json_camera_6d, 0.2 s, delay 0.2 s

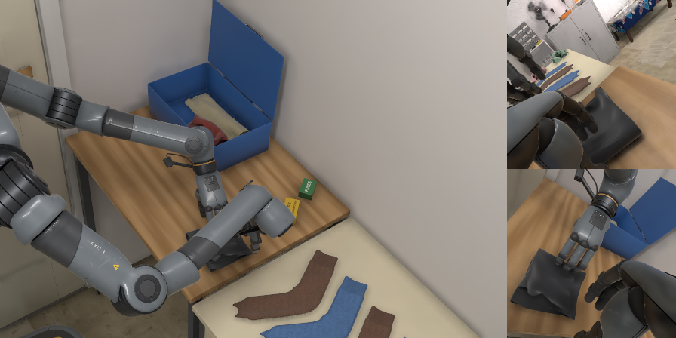R -3 177 1709, -7 71 70, -21 -69 69, 39, tips 17 19 124, 26 75 125, 6 75 124, -15 75 121. L -122 138 1839, -6 74 67, -45 -62 65, 41, tips 17 -18 123, 26 -76 124, 6 -76 124, -15 -76 121. Base. Camera 2242, 7 -71 -70
{"right": {"position": [-0.003, 0.177, 1.709], "rotation": [-0.975, 0.102, -0.196, -0.211, -0.693, 0.690], "gripper": 0.039, "thumb": [0.017, 0.019, 0.124], "index": [0.026, 0.075, 0.125], "middle": [0.006, 0.075, 0.124], "ring": [-0.015, 0.075, 0.121]}, "left": {"position": [-0.122, 0.138, 1.839], "rotation": [-0.890, 0.263, -0.371, -0.451, -0.615, 0.646], "gripper": 0.041, "thumb": [0.017, -0.018, 0.123], "index": [0.026, -0.076, 0.124], "middle": [0.006, -0.076, 0.124], "ring": [-0.015, -0.076, 0.121]}, "base": [0.000, 0.000, 0.000]}

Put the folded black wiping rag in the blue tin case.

{"right": {"position": [-0.003, 0.177, 1.710], "rotation": [-0.975, 0.102, -0.196, -0.211, -0.693, 0.689], "gripper": 0.039, "thumb": [0.017, 0.019, 0.124], "index": [0.026, 0.075, 0.125], "middle": [0.006, 0.075, 0.124], "ring": [-0.015, 0.075, 0.121]}, "left": {"position": [-0.122, 0.147, 1.847], "rotation": [-0.890, 0.263, -0.372, -0.452, -0.615, 0.646], "gripper": 0.042, "thumb": [0.017, -0.018, 0.123], "index": [0.026, -0.076, 0.124], "middle": [0.006, -0.075, 0.124], "ring": [-0.016, -0.076, 0.121]}, "base": [0.000, 0.000, 0.000]}
